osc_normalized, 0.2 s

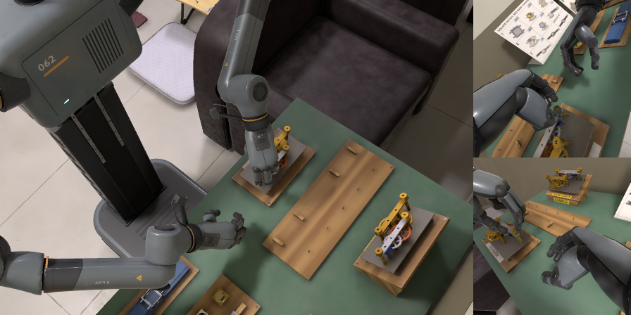R 440 20 63, -39 55 -74, 90 41 -16, 30, tips 17 23 123, 26 70 125, 6 70 125, -15 71 121. L 440 150 104, 3 -2 -100, -83 55 -4, 16, tips 21 -31 122, 25 -64 124, 6 -62 123, -13 -41 59. Base. Camera 793 -230 1158, -36 32 -88, 75 66 -7

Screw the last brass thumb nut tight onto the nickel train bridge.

[0.000, 0.000, 0.000, 0.000, 0.000, 0.000, 0.37, 0.000, 0.000, 0.000, 0.000, 0.000, 0.000, 0.000, 0.000, 0.000, 0.000, 0.000, 0.000, 0.000, 0.000, 0.000, 0.000, 0.000, 0.000, 0.57, -0.010, 0.006, 0.008, 0.000, -0.007, 0.003, 0.000, 0.000, 0.000, 0.001, 0.001, 0.025, 0.000, 0.000, 0.000]
